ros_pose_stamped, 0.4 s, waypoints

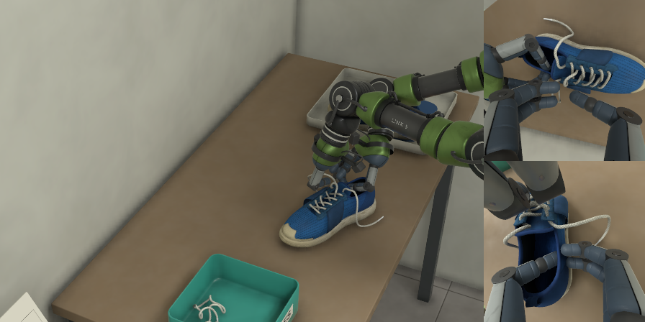R 484 16 55, 39 55 -74, 83 -56 2, 1, tips 0 -11 128, 12 4 128, -12 9 131. L 496 68 114, 6 -34 -94, 35 89 -30, 14, tips 0 16 128, 12 -14 130, -12 -16 130. Base. Camera 23 1438 1213, 37 -72 -59, -89 -45 -1
right_pose: {position: {x: 0.4844, y: 0.0158, z: 0.0548}, orientation: {x: -0.821, y: -0.441, z: -0.322, w: 0.163}}
right_gripper: {position: 0.0006}
right_thumb: {thumb_x: 0.0000, thumb_y: -0.0113, thumb_z: 0.1282}
right_index: {index_x: 0.0115, index_y: 0.0043, index_z: 0.1276}
right_middle: {middle_x: -0.0115, middle_y: 0.0086, middle_z: 0.1308}
left_pose: {position: {x: 0.4960, y: 0.0678, z: 0.1142}, orientation: {x: 0.170, y: 0.969, z: -0.167, w: 0.061}}
left_gripper: {position: 0.0139}
left_thumb: {thumb_x: 0.0000, thumb_y: 0.0157, thumb_z: 0.1284}
left_index: {index_x: 0.0115, index_y: -0.0143, index_z: 0.1298}
left_middle: {middle_x: -0.0115, middle_y: -0.0163, middle_z: 0.1297}
base: {forward: 0.0000, left: 0.0000, turn_left: 0.000}

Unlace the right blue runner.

right_pose: {position: {x: 0.4820, y: 0.0150, z: 0.0475}, orientation: {x: -0.823, y: -0.439, z: -0.319, w: 0.165}}
right_gripper: {position: 0.0000}
right_thumb: {thumb_x: 0.0000, thumb_y: 0.0043, thumb_z: 0.1177}
right_index: {index_x: 0.0115, index_y: -0.0046, index_z: 0.1236}
right_middle: {middle_x: -0.0115, middle_y: -0.0060, middle_z: 0.1225}
left_pose: {position: {x: 0.4970, y: 0.0611, z: 0.0946}, orientation: {x: 0.163, y: 0.971, z: -0.164, w: 0.066}}
left_gripper: {position: 0.0142}
left_thumb: {thumb_x: 0.0000, thumb_y: 0.0156, thumb_z: 0.1294}
left_index: {index_x: 0.0115, index_y: -0.0153, index_z: 0.1308}
left_middle: {middle_x: -0.0115, middle_y: -0.0154, middle_z: 0.1304}
